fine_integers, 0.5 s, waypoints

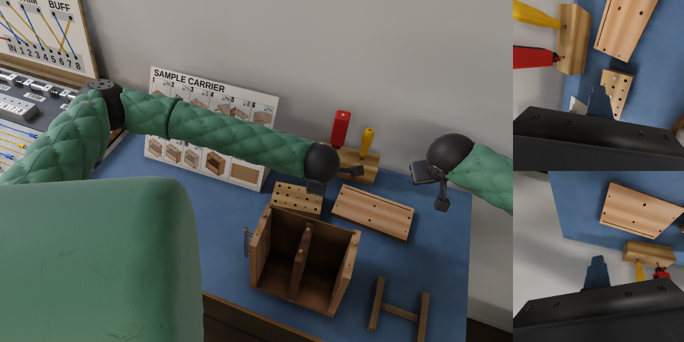R 791 -307 222, 49 -6 -87, -35 90 -26, 0. L 748 -54 154, 52 0 -85, -85 -4 -52, 0. Base. Camera 97 -125 931, 60 24 -76, 37 -93 0
79147,-30700,22192,-5640,25853,-2356,0,74850,-5387,15356,-19543,18730,-5563,0,0,0,0

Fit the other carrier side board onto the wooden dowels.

79036,-32561,14993,-12941,21912,-5414,0,79164,-7896,10231,-17691,18401,-7125,0,5,-1,-2
